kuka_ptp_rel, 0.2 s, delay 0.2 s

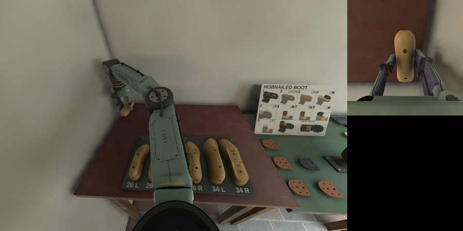R joints -4 103 -95 48 103 -95 54, 820 324 908, 1 0 -100, 3 100 0, 45. Torso joints 614. Base. Camera 240 4 1352, 76 3 -65, 4 -100 0

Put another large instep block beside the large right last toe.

PTP_REL {A1 10.30, A2 2.01, A3 2.66, A4 13.31, A5 1.90, A6 1.01, A7 3.29}
GRIP(35.6)
